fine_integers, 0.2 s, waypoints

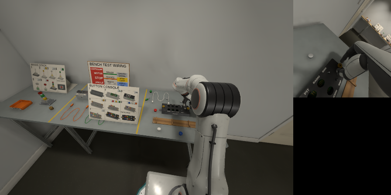R 681 -105 931, 1 -1 -100, 18 -98 2, 14, tips 22 41 176, 22 92 178, 9 62 100, -14 57 92, -31 56 82. Base. Head 8 41. Camera 25 168 1578, 75 11 -66, 14 -99 0
68140,-10464,93147,31130,2895,65,1438,2153,4108,17605,2171,9184,17808,910,6169,10043,-1364,5718,9157,-3089,5633,8186,0,0,0,1413,7154

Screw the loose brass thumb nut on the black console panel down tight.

68227,-10592,92740,31130,2885,65,1417,2169,4133,17605,2120,9168,17794,901,6125,10378,-1462,5740,9350,-2977,5594,8342,2,21,-1,1387,7150
